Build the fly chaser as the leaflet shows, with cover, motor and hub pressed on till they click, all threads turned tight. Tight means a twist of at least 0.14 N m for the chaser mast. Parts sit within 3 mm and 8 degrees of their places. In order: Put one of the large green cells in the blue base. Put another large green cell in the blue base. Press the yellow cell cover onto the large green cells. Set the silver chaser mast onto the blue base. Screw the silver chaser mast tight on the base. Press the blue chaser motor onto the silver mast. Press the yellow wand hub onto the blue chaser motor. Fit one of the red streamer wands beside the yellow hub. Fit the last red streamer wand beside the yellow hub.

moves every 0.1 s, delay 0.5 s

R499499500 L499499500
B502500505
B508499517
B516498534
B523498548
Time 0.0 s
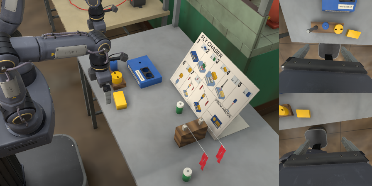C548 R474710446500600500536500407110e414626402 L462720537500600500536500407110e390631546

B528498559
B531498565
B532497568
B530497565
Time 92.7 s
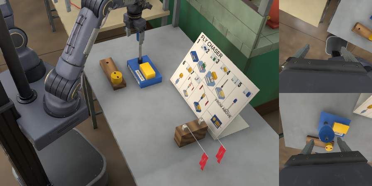C548 R502728548500600500578500437080e472636482 L410707595500600500569500427110e350626550

R477532472500471500500
R482534478500478500500
R489530486500487500500
R495523493500494500500
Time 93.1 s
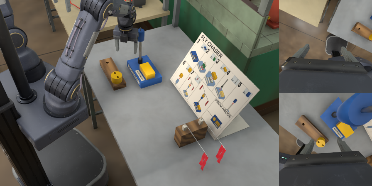C548 R490738534501600500599499490080e472633473 L410707595500600500569500427110e350626550

R498513497
R499504498
R500500499500500500500
hold
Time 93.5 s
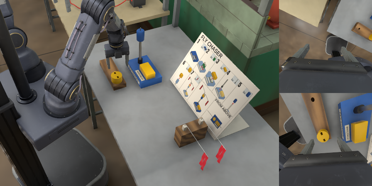C548 R481752524501600500596499529080e475634473 L410707595500600500569500427110e350626550

hold
hold
hold
hold
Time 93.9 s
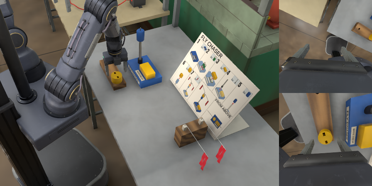C548 R481757523501600500595499532080e475635476 L410707595500600500569500427110e350626550

R499506500
R498513500500500501500
R498517500
R499518500
R499517499
R500513499
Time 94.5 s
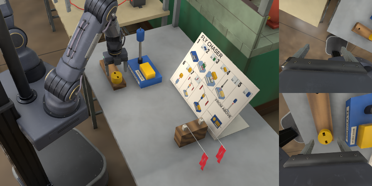C548 R481758523500600500595499532080e476636477 L410707595500600500569500427110e350626550

R500507499
hold
hold
R499499499500500500460
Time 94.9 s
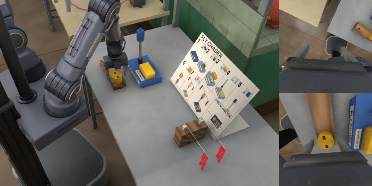C548 R480766523499600500595501532080e478640483 L410707595500600500569500427110e350626550

R499499499500500500460
R500499500500500500460
R500499500500500500460
R500500499500500500460
R499500499500500500490
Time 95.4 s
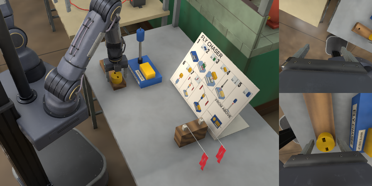C548 R480768523499600500595501532080e479641484 L410707595500600500569500427110e350626550

R499500499500500500490
R500500499500500499490
hold
R500500499500500500500
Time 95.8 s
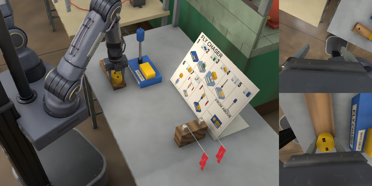C548 R480767523499600500595501532055e479641484 L410707595500600500569500427110e350626550

hold
hold
hold
R500488499
R500476499
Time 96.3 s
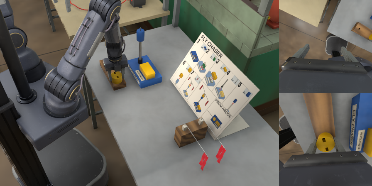C548 R480767523500600500595500532055e478641484 L410707595500600500569500427110e350626550

R499466499
R499464499
R500462501
R501463501
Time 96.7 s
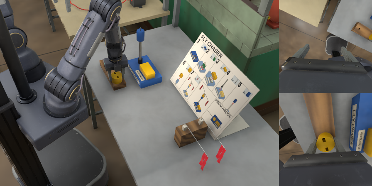C548 R480766523500600500595500532055e478640483 L410708595500600500569500427110e350626550

R503462503
R505463504
R507464507
R509464509500501500500
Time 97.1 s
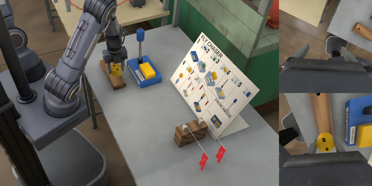C548 R480751523500600500595500532055e474633472 L410707595500600500569500427110e350626550

R513462514500502500500
R517461518500502500500
R522461523500502500500
R525465526500502500500
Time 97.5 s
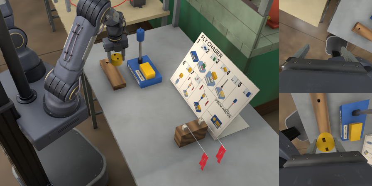C548 R482735525500600500595500532055e470630463 L410707595500600500569500427110e350626550

R529467530500502500500
R530471532500503500500
R531474533501503499500
R530479531501503499500
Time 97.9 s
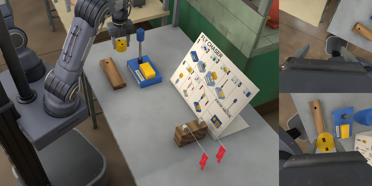C548 R490718533500600500596500529055e470630463 L410707595500600500569500427110e350626550

R524490524
R515501515
R508503507500501499500
hold
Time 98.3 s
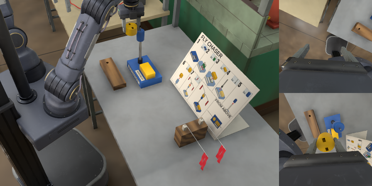C548 R503705547499600499597501525055e475635475 L410707595500600500569500427110e350626550

hold
hold
hold
hold
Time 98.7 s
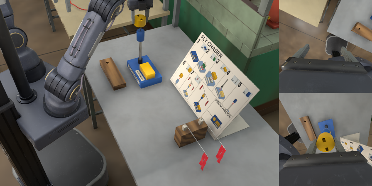C548 R511704555500600499597501523055e478640484 L410707595500600500569500427110e350626549

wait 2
R499504498501500500500
R500509498
R500511498
R500511499
R499511499
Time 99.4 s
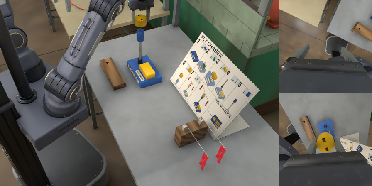C548 R511704555500600499597500523055e478640484 L410707595500600500569500427110e350626549

R499509499
R499505499
hold
hold
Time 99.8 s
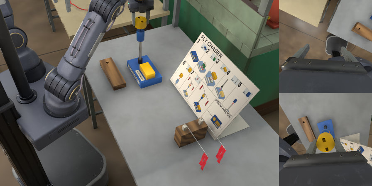C548 R511708554500600500597500523055e478640483 L410707595500600500569500427110e350626550

hold
hold
hold
hold
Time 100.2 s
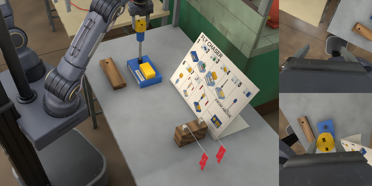C548 R511711554500600500597500523055e479641484 L410707595500600500569500427110e350626550

hold
R500503499
R499507499
R499509499
R500513499
R500517499
R499520498
hold
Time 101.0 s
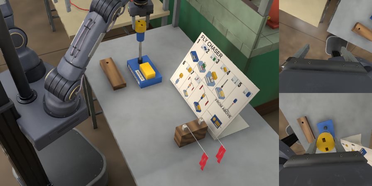C548 R511712555500600500597500523055e479641484 L410707595500600500569500427110e350626550

R500520499
hold
hold
R499514499
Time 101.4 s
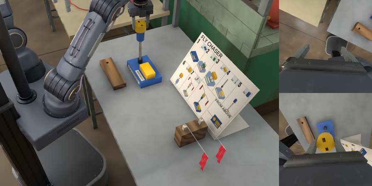C548 R511712555501600501597499523055e479641484 L410707594500600500569500427110e350626550

R499507499
R499502499
R499497499
R499496499
hold
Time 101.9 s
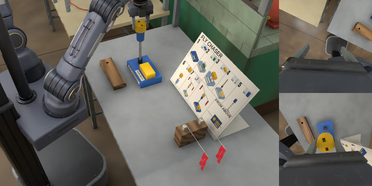C548 R511712555501600501597499523055e479641484 L409707594500600500569500427110e350626550

hold
hold
R499496499501500500517
hold
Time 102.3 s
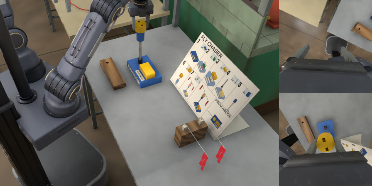C548 R511712555500600500597500523055e479641484 L410708595500600500569500428110e350626550

hold
hold
hold
hold
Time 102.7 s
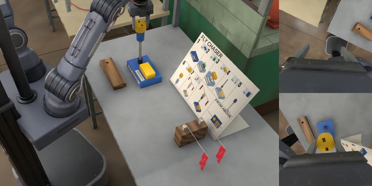C548 R511712555500600500597500523055e479641484 L410707595500600500569500427110e350626549

hold
hold
hold
hold
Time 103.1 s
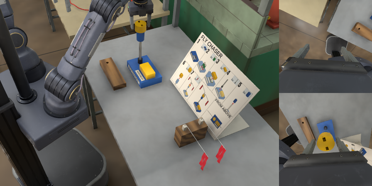C548 R510711555500600501597500523072e478640483 L410707595500600500569500427110e350626549

hold
hold
R500500499
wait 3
R500488498
R500476496500502500500
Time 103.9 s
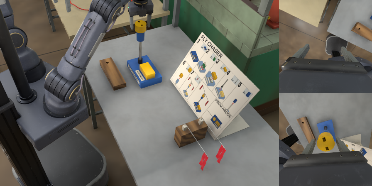C548 R511711555500600501597500523072e479641483 L410707595500600500569500427110e350626550

R503472488500508500500
R508477477499515500468
R513485465499523500500
R515496458499528500500
R517504453500532500500
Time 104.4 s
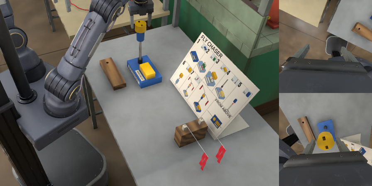C548 R511706554500600501598500522072e478640483 L410707595500600500569500427110e350626550

R519510450499534500500
R519513449499535500500
R518514450499534501500
R517515451499534501500
